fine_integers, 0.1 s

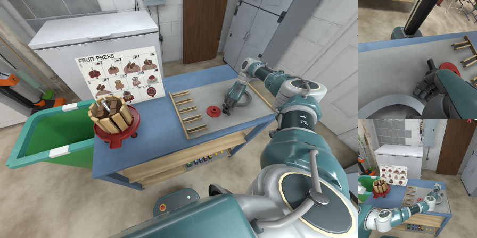R 500 -521 29, 14 -21 -97, -56 79 -25, 35, tips 15 22 124, 21 72 125, 4 72 126, -13 73 122, -28 75 109. Base. Head -18 55. Camera 122 -29 592, 54 -18 -82, -32 -95 0
50020,-52138,2918,-9225,29054,-3701,3524,1537,2184,12442,2067,7194,12497,415,7221,12551,-1281,7338,12164,-2780,7505,10931,0,0,0,-3224,9617

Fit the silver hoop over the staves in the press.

50006,-52166,2799,-9242,29032,-3727,3484,1542,2320,12444,2062,7152,12552,415,7088,12558,-1282,7183,12165,-2777,7348,10931,3,-1,-3,-3206,9612
